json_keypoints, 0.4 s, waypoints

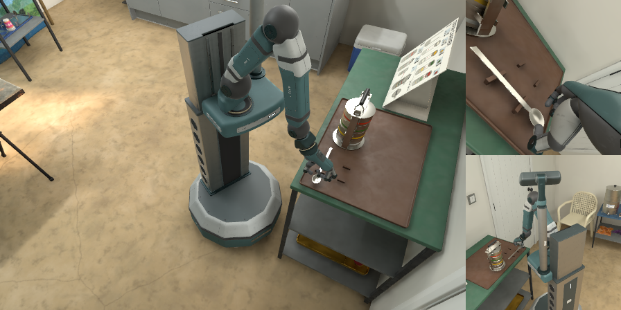R 441 116 829, 8 -15 -99, 88 48 0, 26, tips 16 18 106, 16 76 107, 6 44 74. Base. Camera 844 -477 1841, -53 30 -79, 54 84 -4
{"arm": {"points": [431.4, 133.3, 947.2, 420.4, 104.4, 829.0, 460.9, 126.6, 828.9], "thumb": [16.3, 18.4, 106.3], "index": [16.4, 75.6, 107.3], "middle": [5.9, 43.5, 74.3]}, "base": [0.0, 0.0, 0.000]}

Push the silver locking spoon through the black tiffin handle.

{"arm": {"points": [431.0, 133.5, 930.8, 423.6, 106.6, 812.6, 457.2, 125.0, 812.5], "thumb": [16.3, 22.4, 106.3], "index": [17.6, 67.1, 107.3], "middle": [5.6, 43.6, 73.8]}}
